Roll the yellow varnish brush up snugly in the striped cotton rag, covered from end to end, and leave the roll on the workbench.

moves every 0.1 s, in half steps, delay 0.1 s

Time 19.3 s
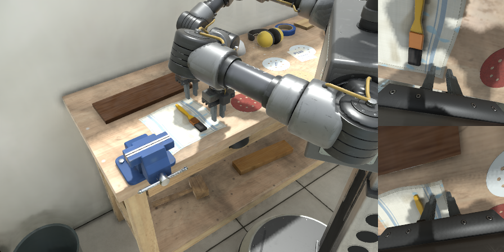C541 R494679499500600500582500557026e539579528 L518680464500600500582500557026e498587413

R497524499 L503522503
R498516501 L503516501
R500510500500498500490 L501510497500500500490
R498504496 L496504495
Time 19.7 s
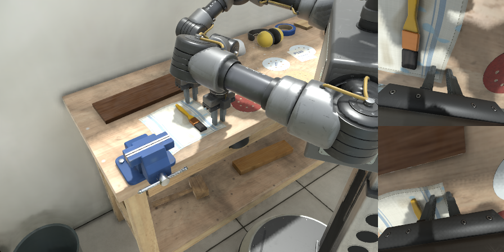C541 R493683500500600500582500557026e538581527 L518683465500600500582500557026e498589414

R493502494500500500482 L493504494500500500482
R491502493 L491504493e495494493
R490502496500500500495 L491504493500500500495
R492502497 L493504494500500500500
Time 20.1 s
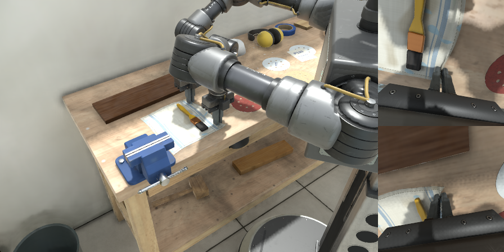C541 R492683498500600500582500557002e537582526 L517683464500600500582501557002e497589413

hold
hold
hold
hold
R497484497498500505500 L494486496502500495500
